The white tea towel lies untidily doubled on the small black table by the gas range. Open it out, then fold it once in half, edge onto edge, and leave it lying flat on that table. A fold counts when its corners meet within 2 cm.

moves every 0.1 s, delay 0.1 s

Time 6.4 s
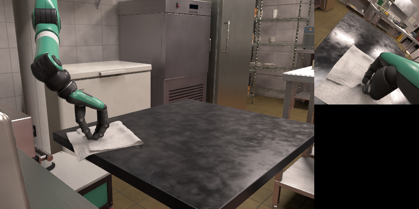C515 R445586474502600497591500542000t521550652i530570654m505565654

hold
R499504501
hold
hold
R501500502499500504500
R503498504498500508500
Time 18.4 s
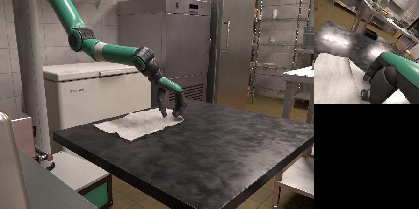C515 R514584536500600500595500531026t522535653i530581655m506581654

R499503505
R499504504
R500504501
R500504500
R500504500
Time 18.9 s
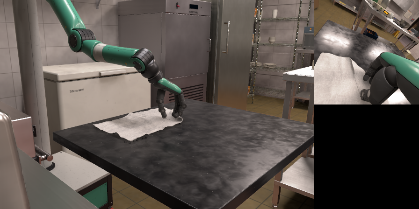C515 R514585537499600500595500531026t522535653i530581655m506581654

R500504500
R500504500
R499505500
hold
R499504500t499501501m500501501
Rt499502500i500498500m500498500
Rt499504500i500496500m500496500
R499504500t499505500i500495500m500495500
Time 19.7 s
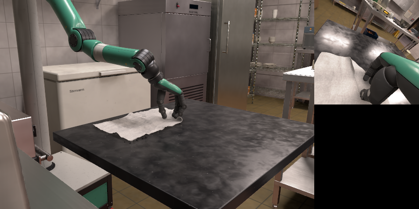C515 R514586537499600500595500531025t522535653i530580655m506580654

Ri500495500m500496500
Rt500505500i500495500m500495500
Rt500506500i500495500m500495500
Rt500506500i500495500m500495500
R499503501t500501500i500494500m500495500
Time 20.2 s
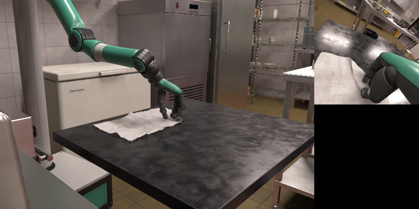C515 R514586537499600500595501531013t521540654i530573655m506572654

Rt500500499i500494500m500495500
Ri500494499m500495500
R499504501i500493500m500495500
Ri500494499m500495500
Ri500494499m500495500
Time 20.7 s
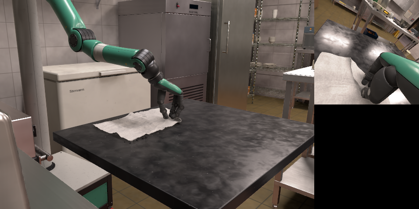C515 R514586537500600500595500531006t521539653i530565656m506566655

Rt501503500m500499500
R499504500t501507499i500498499m500499499
R499505500t501511498i499495498m500499499
Rm500498499
R499504501
Rt501509498
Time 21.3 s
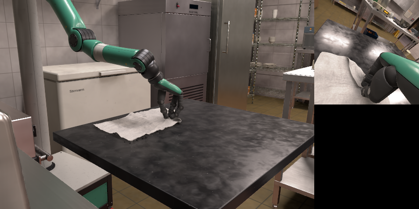C515 R514586537499600500595501531000t521541653i529560654m506562653

Rm500499500
Rt501509498
hold
hold
Rt501510498m500499500
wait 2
Rm500499500
R500500500500500500500
R501500501499500502500t501510497
R502500502499500504500m500498499
R504496502498500507500
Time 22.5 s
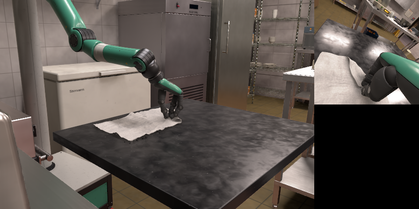C515 R514586537497600499595503530000t521543653i529561654m506560654

R507492502497500509500
R507491503497500509500
R507491502497500509500
R505493502497499508500
R504495501498500505500
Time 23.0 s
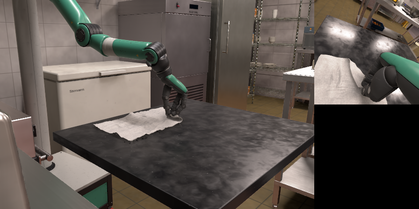C515 R517582538480598494593520530000t521543653i529561654m505560654

R501498500499500502500
R500499500
hold
hold
R504500501498501501500
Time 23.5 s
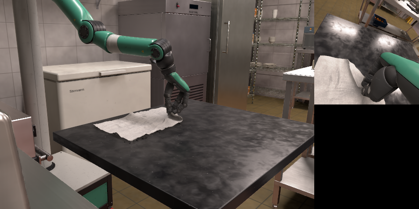C515 R517581538477597493592524530000t521543653i529561654m505560654

R508499502495502503500
R513498503492504504500
R516498503490505505500
R519498504489506506500
R522497505489506504500
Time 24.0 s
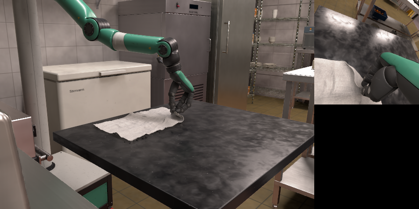C515 R522581539470594484592533522000t521543653i529561654m505560654

R525500505492505497500
R527503504496505491500
R524504502499504488500
R520505502501503487500
R514505501501502490500
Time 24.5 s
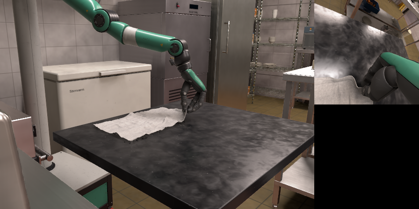C515 R535581540474594476596528508000t521543653i529561654m505559654

R509504501501501493500
R505501501
hold
R501500499500500499500
hold
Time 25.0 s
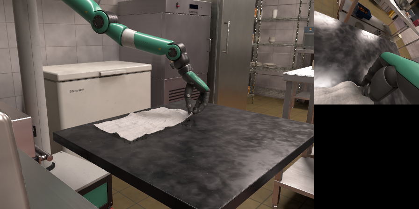C515 R540583541484596478598518506000t521543653i529561654m505559654

hold
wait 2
R501500500499500500500
R502500500497500500500
R503500500495500499500
R503501501494500499500
